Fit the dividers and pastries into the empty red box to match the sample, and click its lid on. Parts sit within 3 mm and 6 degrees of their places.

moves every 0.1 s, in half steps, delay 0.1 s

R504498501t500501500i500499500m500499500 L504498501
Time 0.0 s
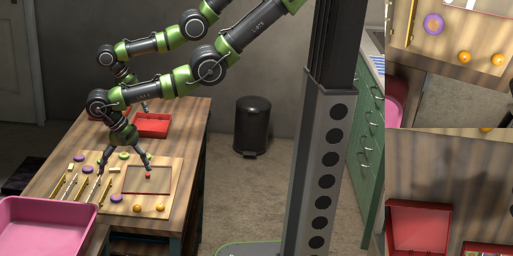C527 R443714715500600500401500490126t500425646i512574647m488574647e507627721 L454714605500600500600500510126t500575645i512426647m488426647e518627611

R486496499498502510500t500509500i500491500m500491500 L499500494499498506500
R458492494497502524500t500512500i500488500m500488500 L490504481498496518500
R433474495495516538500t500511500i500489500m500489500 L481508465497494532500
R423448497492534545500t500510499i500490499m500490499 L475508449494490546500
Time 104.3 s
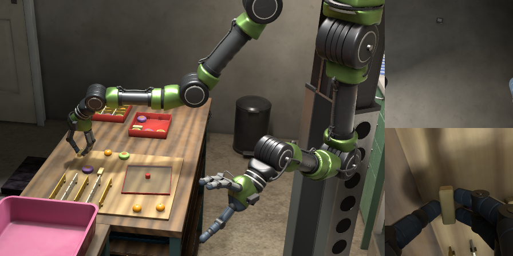C527 R407736674499600500596501472012t500484646i512513647m488513647e511674672 L516671490426499432499600500126t500575645i512426647m488426647e616687582

R607498625500564498500
R607498623500568498500
R609500624500570498500
R609500626502572498500
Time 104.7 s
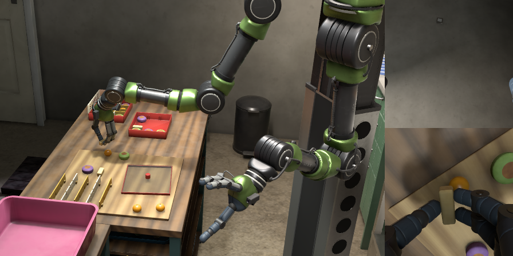C527 R425736695499600499580500440012t500484646i512513647m488513647e526682677 L516671490426500432500600500126t500575645i512426647m488426647e616687582

R609500626502572498500
R607498625502572498500
R607500625500570498500
R607500625500566498500
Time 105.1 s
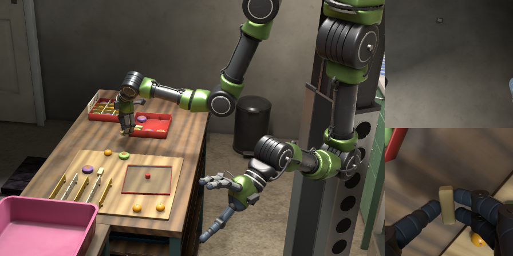C527 R443736716499600499548500413012t500484646i512513647m488513647e536685680 L516671490426499432500600500126t500575645i512426647m488426647e615687582

R607500625500562498500
R608500621502558498500
R599502613502550498500
R588506600502540498500
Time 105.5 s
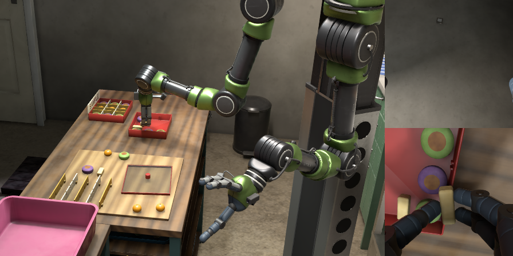C527 R461736737499600499513499401012t500484646i512513647m488513647e542686683 L516671490426500432500600500126t500575645i512426647m488426647e615687582

R572512580500530498500
R554516562500520498500
R534514539502512498500
hold
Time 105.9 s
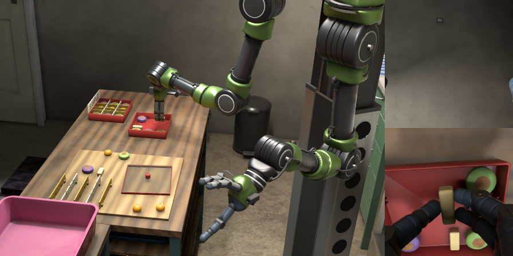C527 R474738752500600499493499400012t500484646i512513647m488513647e544686685 L516671490426500432500600500126t500575645i512426647m488426647e615687582

R509502506502502500500
hold
hold
hold
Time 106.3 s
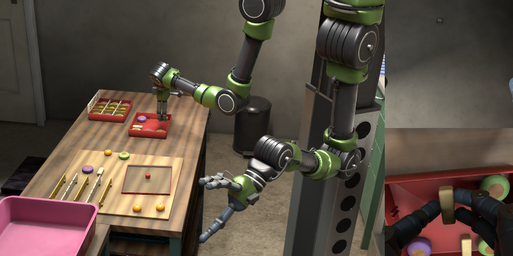C527 R476739754500600500491500400012t500484646i512513647m488513647e544686686 L515671490426500432500600500126t500575645i512426647m488426647e615687582

R502510498
R500522498
R501534496
R502538498
